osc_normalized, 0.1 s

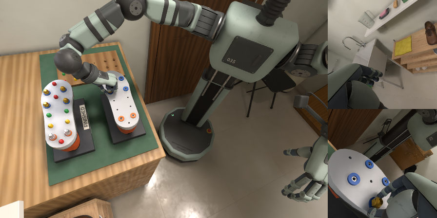R 426 -440 189, 1 0 -100, -68 73 -1, 10, tips 13 23 104, 13 56 106, 6 36 62, -8 34 55. L 546 134 380, 0 0 -100, -100 0 0, 81, tips 13 10 103, 18 -89 104, 3 -89 105, -11 -90 102. Base. Camera 750 -158 737, -53 -8 -84, -38 91 15

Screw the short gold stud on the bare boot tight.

[0.005, 0.004, -0.002, -0.004, -0.004, 0.012, 0.88, 0.002, 0.010, 0.000, 0.000, -0.014, 0.000, 0.000, 0.000, 0.000, 0.000, 0.000, 0.000, 0.000, 0.003, 0.000, 0.000, 0.000, 0.000, -1.00, 0.000, 0.000, 0.000, 0.000, 0.000, 0.000, 0.000, 0.000, 0.000, 0.000, 0.000, 0.000, 0.000, 0.000, 0.000]
